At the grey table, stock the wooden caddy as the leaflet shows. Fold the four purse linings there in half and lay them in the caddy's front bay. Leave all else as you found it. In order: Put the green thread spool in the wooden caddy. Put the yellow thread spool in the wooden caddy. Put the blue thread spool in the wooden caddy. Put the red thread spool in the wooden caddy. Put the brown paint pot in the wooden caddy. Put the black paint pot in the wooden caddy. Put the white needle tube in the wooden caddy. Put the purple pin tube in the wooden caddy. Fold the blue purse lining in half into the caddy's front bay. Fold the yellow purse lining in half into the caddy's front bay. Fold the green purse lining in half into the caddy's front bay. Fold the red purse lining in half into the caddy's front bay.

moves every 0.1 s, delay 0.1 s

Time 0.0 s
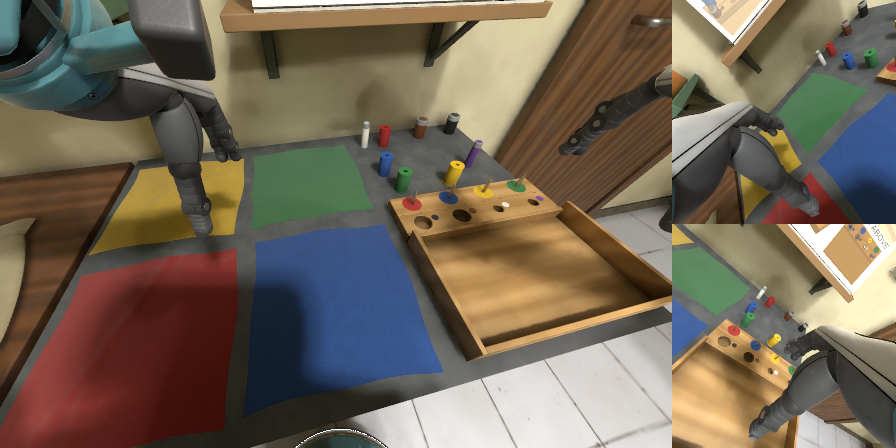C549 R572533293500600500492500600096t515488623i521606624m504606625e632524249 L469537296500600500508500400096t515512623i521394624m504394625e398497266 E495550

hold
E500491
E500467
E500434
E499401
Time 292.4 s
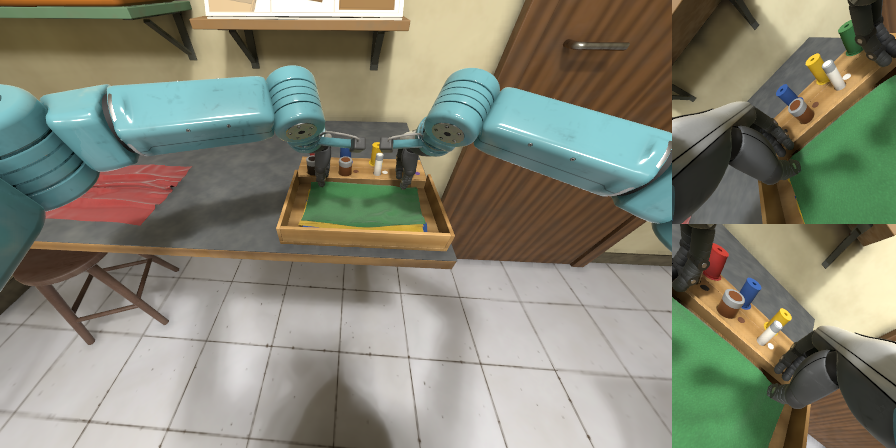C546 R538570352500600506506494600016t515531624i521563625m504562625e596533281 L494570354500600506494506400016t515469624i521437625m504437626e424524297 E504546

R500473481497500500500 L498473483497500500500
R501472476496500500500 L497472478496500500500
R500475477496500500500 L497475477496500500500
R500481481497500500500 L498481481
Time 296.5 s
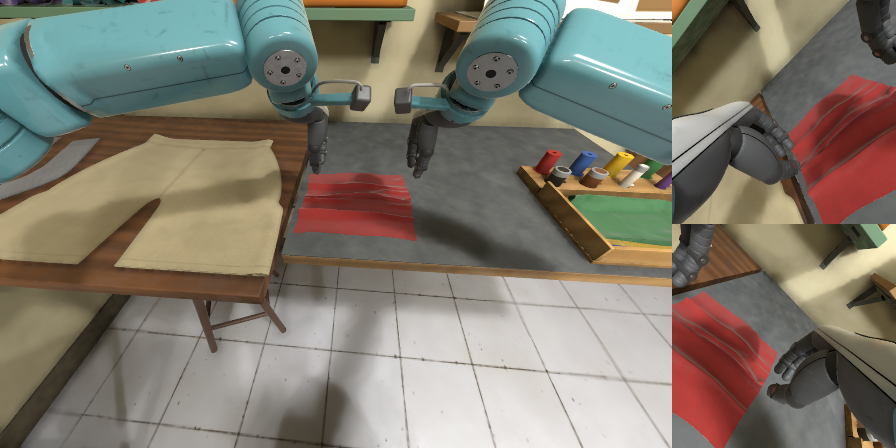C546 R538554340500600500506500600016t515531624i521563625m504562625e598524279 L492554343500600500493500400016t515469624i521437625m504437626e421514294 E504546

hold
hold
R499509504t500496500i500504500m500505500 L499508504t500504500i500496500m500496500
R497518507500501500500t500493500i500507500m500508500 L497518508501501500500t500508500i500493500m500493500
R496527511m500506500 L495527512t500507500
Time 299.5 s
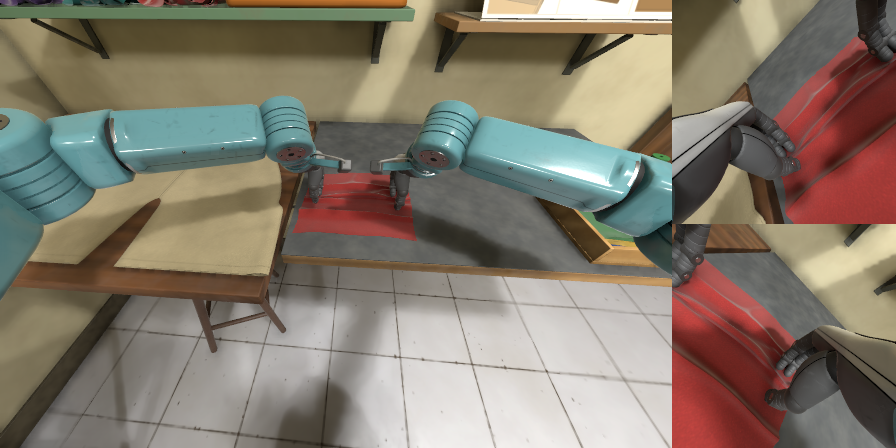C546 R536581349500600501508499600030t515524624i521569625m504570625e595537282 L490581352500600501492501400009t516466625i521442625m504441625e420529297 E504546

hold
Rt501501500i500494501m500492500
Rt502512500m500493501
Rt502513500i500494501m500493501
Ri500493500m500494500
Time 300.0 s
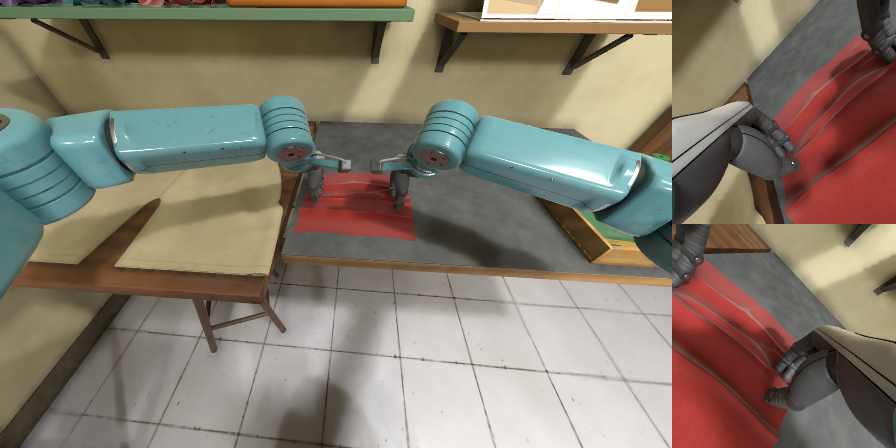C545 R536580348500600501508499600023t515526625i521565626m504563626e595537282 L489581352500600501492501400009t516466625i521442625m504441625e420529297 E504546

Ri500494499
hold
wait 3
Lt500513500
hold
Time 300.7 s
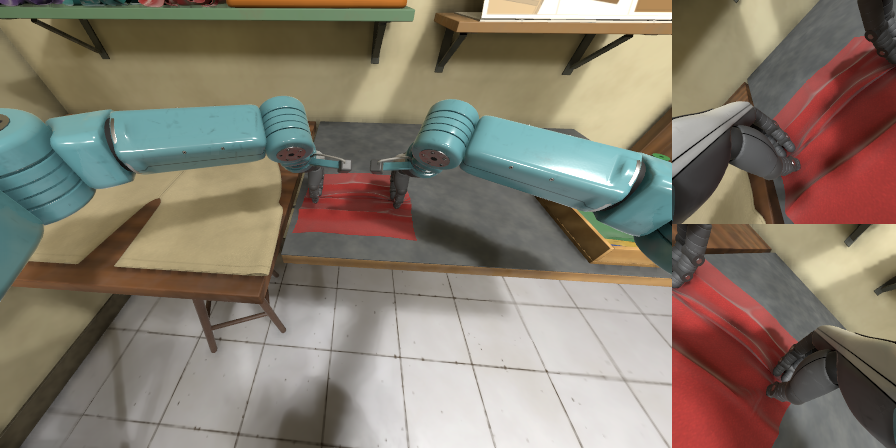C545 R536580348500600500508500600012t516531626i521558625m504558626e595537282 L490581352500600501492501400009t516466625i521442625m504441625e420529297 E504546

Lt501514500
L500502500500500500500t500519500
Lt500522499
Lt500520499
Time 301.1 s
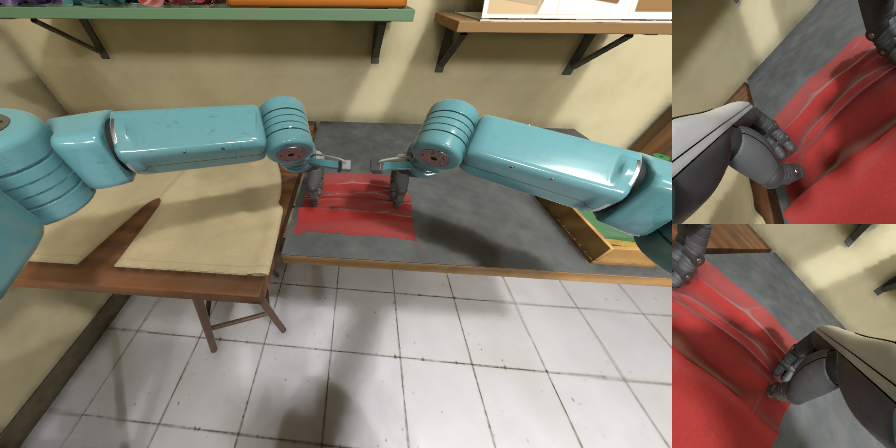C546 R536580348500600500508500600012t516531626i521558625m504558626e595537282 L489581352500600501492501400022t516478625i521442625m504441625e420529297 E504546

Lt499511499
Lt499495500
Lt499488500
Lt499488500
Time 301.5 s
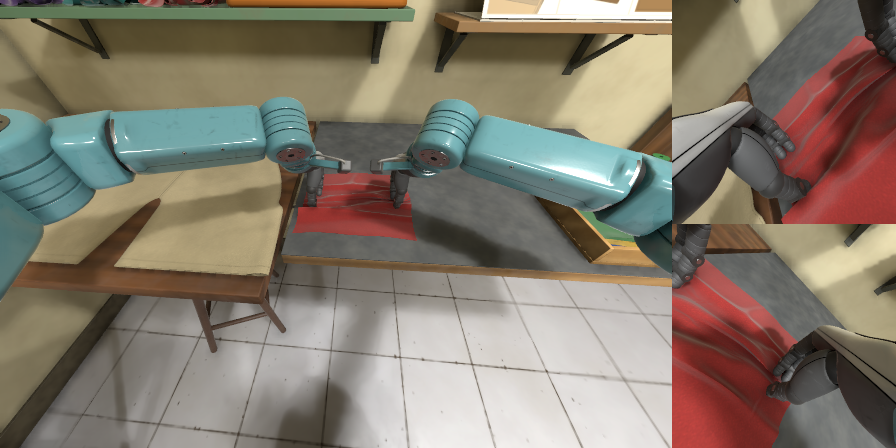C546 R536580348500600500508500600012t516531626i521558625m504558626e595537282 L489581352500600501492501400037t515494624i521442625m504441625e420529297 E504546

hold
hold
hold
hold
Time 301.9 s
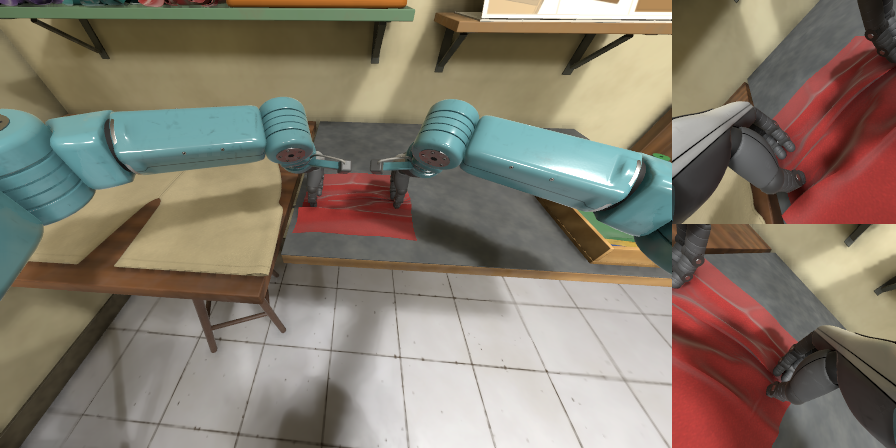C545 R536580348500600500508500600012t516531626i521558625m504558626e595537282 L489581352500600501492501400027t514483624i521442625m504441625e420529297 E504546

L500502500503500500500
L500503499505500500500
Lt501498500
Lt501497500
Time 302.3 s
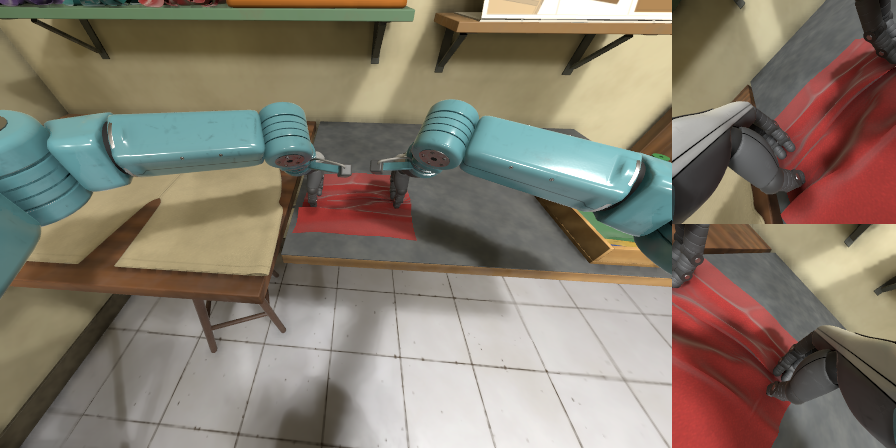C545 R536580348500600501508499600011t516532626i521558625m504558626e595537282 L490581352500600505492505400026t514482624i521442625m504441625e419529297 E504546

Lt501496501
L500504501501500500500t502493501
Lt502493500
Lt502495501
Lt502488500
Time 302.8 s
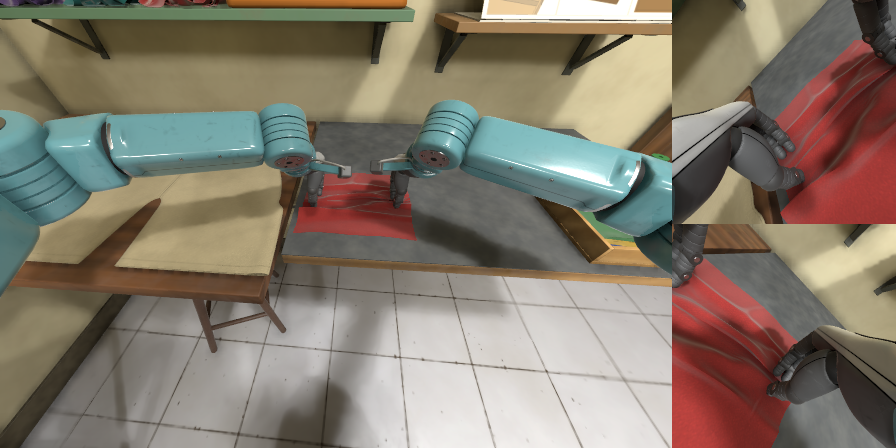C545 R536581348500600501508499600011t516533626i521558625m504558626e595537283 L490580352500600506492506400024t514481625i521442625m504441625e419529297 E504546

Lt502489500
Lt502490500
hold
hold
L499506503
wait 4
Li499494500m501492500
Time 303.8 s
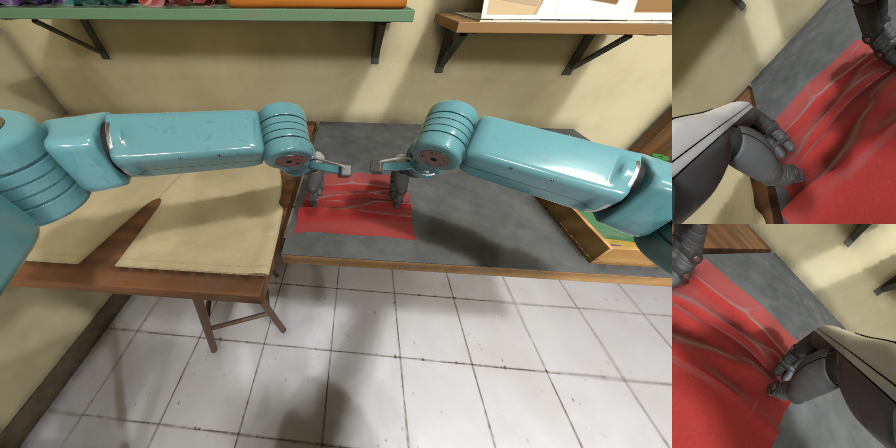C545 R536581348500600501508499600010t516533626i521558625m504558626e595537283 L490580351500600505492505400023t514479627i521442625m504441625e419529297 E504546

hold
Li500494500m500492500
Li500492500m500493500
Li501493500
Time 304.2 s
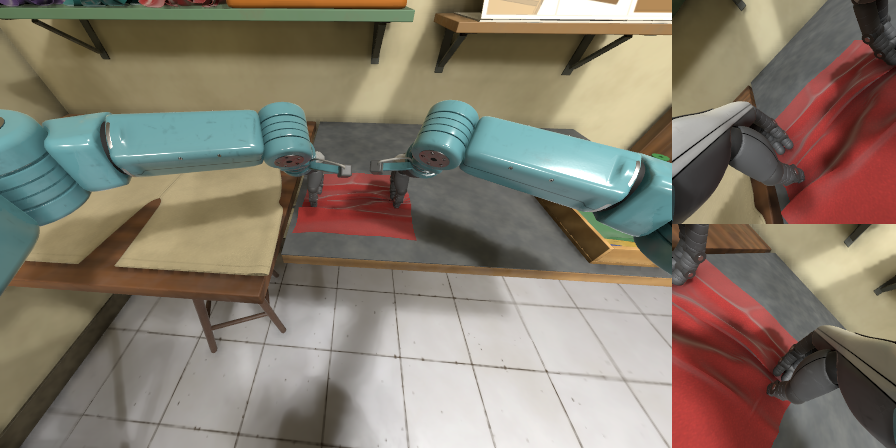C545 R536581348500600501508499600010t516533626i521558625m504558626e595537283 L490580351500600505492505400030t514479627i521435625m504433625e419529297 E504546

hold
Li500498500
hold
hold
L499505504498500500500
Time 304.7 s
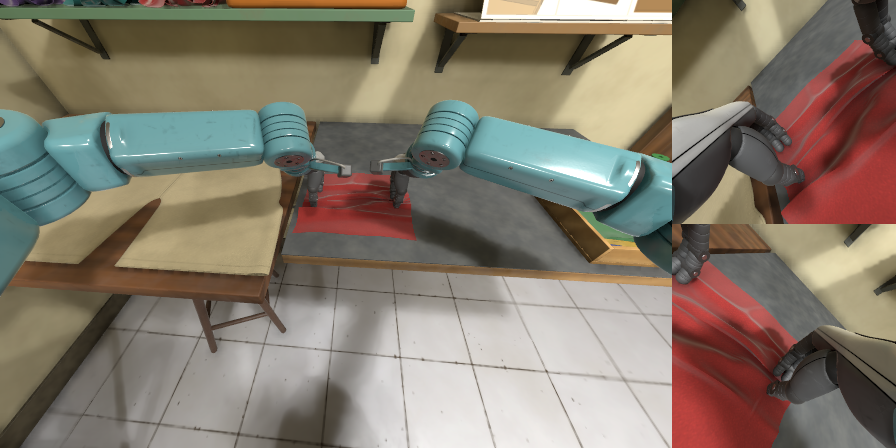C545 R536581348500600501508499600010t516533626i521558625m504558626e595537283 L490580351500600505492505400035t514479627i521429625m504429625e419529297 E504546

L499505504496500500500
Lt501491499
Lt501491499
hold
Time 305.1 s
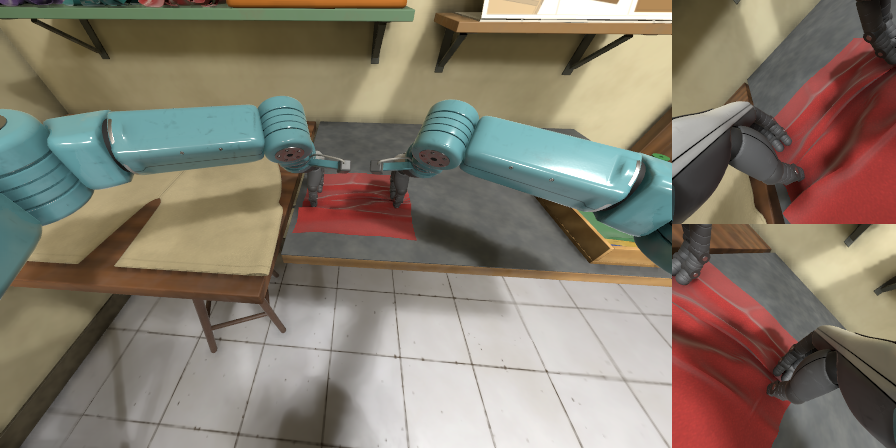C545 R536580348500600501508499600010t516533626i521558625m504558626e595537282 L489580352500600501492501400033t514477627i521429625m504429625e420529297 E504546

Lt501491500
Lt501491500
Lt503486497i501506500m499507501
Lt503481496
Lt502481496i500506501m500507501
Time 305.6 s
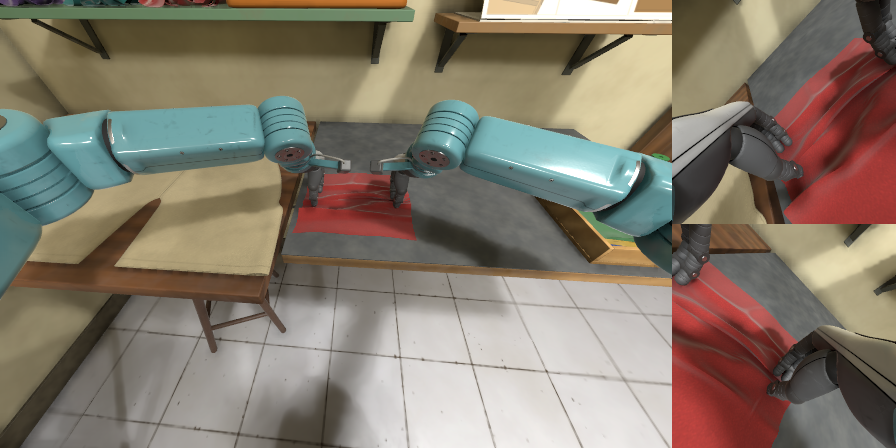C545 R536581348500600501508499600010t516533626i521558625m504558626e595537282 L489580352500600501492501400024t515471626i522432625m504432626e420529297 E504546

L500503502t502484495i500506500m501508499
Lt500491497i499507500
Lt500503500
Lt499508502
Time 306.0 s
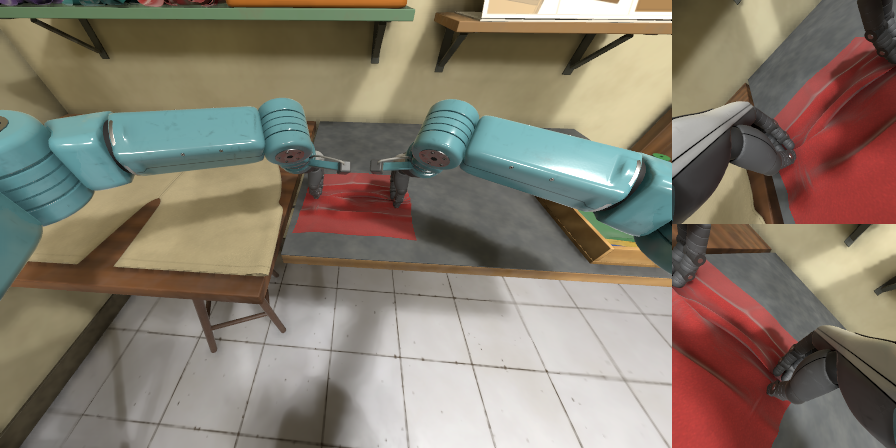C546 R536580348500600501508499600010t516533626i521558625m504558626e595537282 L489581352501600502492502400000t517454622i521438626m504441625e420529297 E504546

Lt500509502
hold
Lt500503501
hold
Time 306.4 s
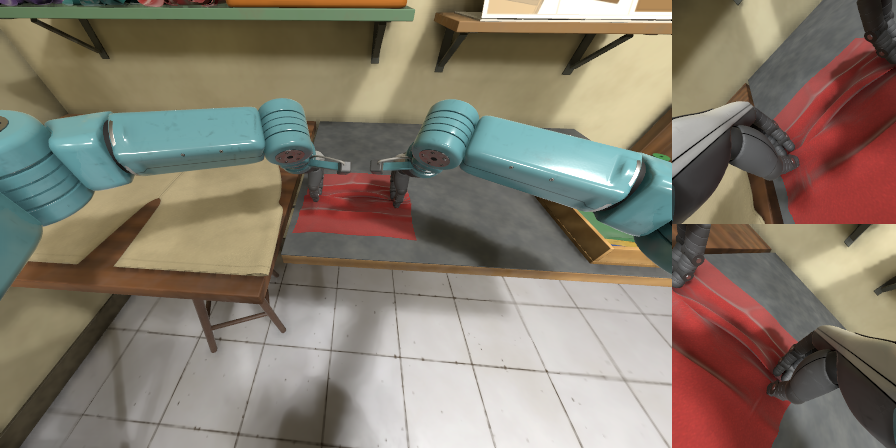C546 R536580348500600501508499600010t516533626i521558625m504558626e595537282 L490581352501600502492502400008t516463624i521439626m505441625e420529297 E504546

hold
Lt501495500i500509498m500506499
Lt501493499
Lt501490498
Lt500489497
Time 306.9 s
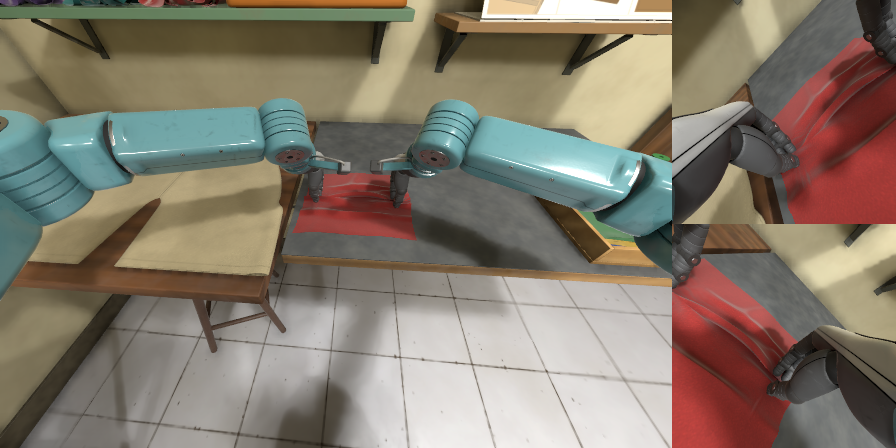C545 R536580348500600501508499600010t516533626i521558625m504558626e595537282 L490581352501600502492502400000t517461625i521446625m505446624e420529297 E504546

Lt500488496
Lt500487495
hold
Lt499489495
Lt499493496
Lt500498499
Lt501500500
hold
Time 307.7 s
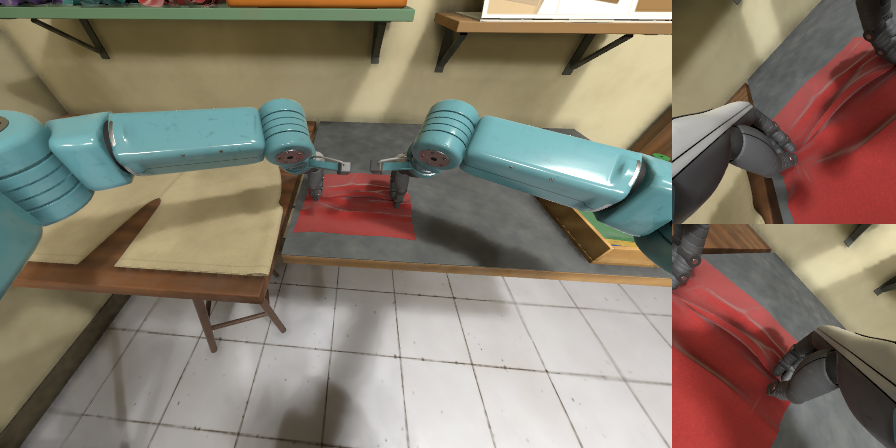C546 R536580348500600501508499600010t516533626i521558625m504558626e595537282 L489581352501600502492502400000t516459624i521445625m505447624e420529297 E504546

Lt501499500
Rt502514497i500494499m500494498
Rt502519495 Lt501498500
Rt502520494 Lt500497500
Rt501509497 Lt500496500
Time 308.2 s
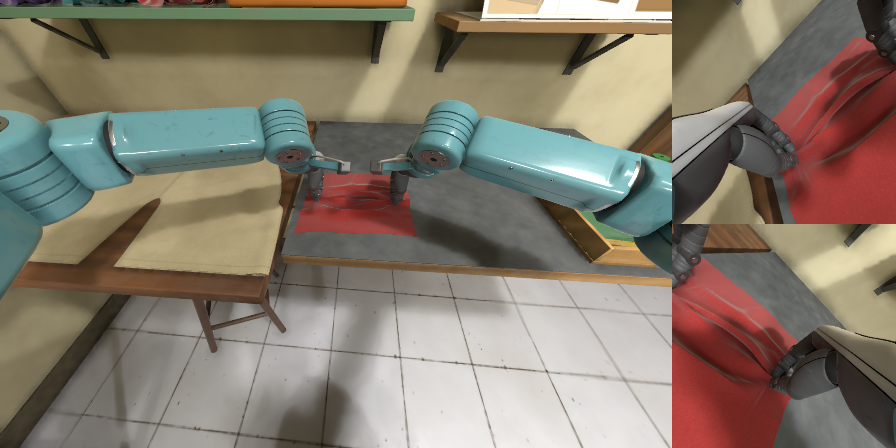C546 R536581348500600501508499600000t517543624i521556625m504553624e595537282 L489581352501600502492502400000t516460624i521446625m505447624e420529297 E504546

Rt500501500 Lt500496499
Rt500497501
Lt500496498
Lt500496497
Rt501498500 Lt500496496
hold
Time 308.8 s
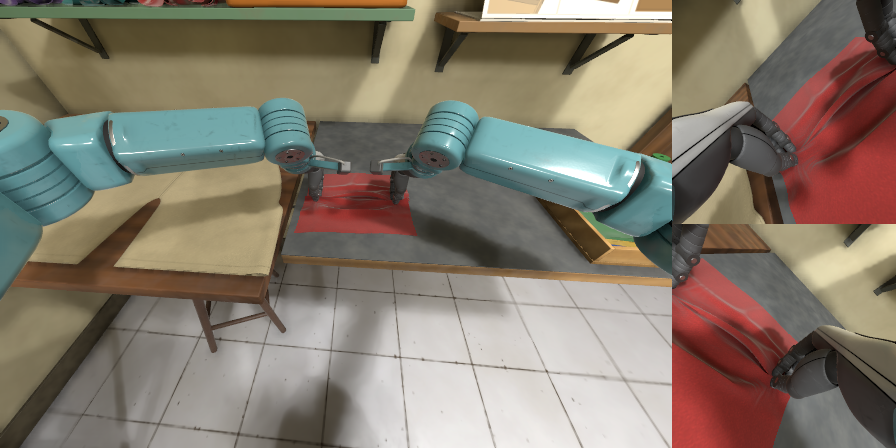C546 R536581349500600501508499600000t517543624i521555625m504552624e595537282 L489581352501600502492502400000t516459624i521445625m505447624e420529297 E504546

Lt501498500
Lt501499501
Lt501499501
hold
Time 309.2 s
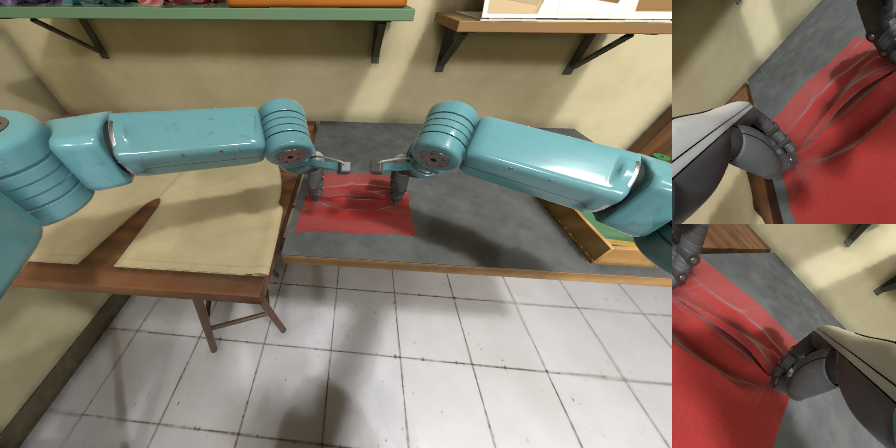C546 R536581349500600501508499600000t517541624i521554625m504552624e595537282 L489581352501600502492502400000t516460624i521446625m505447624e420529297 E504546

hold
R500501499499500500500 L500500500499500501500t501498500
R500499499 L500498500
R500497499 L500495501499499500500
R500494499499500500500 L500493501t501499500
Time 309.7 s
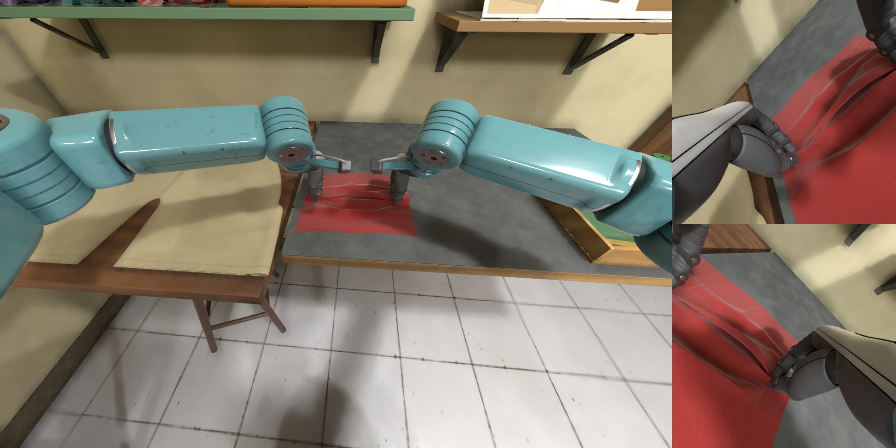C546 R536580348500600500508500600000t517541624i521554625m504552624e595537282 L489580352500600501492501400000t516460624i521446625m505447624e420529296 E504546

R500493499 L501493500
R500492500 L501493500
R500492500 L500492500
R500492500 L500491500
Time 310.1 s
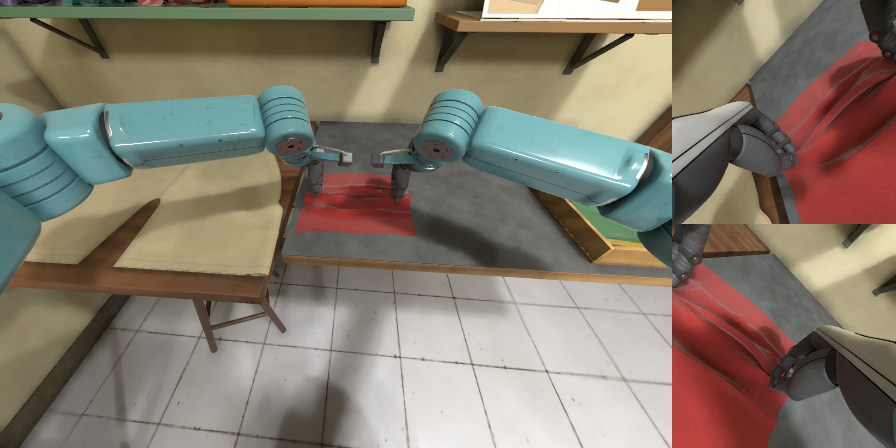C546 R536577348500600500508500600000t517541624i521553625m504552624e595536282 L490577352500600501493501400000t516460624i521446625m505447624e420527296 E504546

R500493500 L500492500
R500495501 L500495500
R500497501 L500498500
R500499500
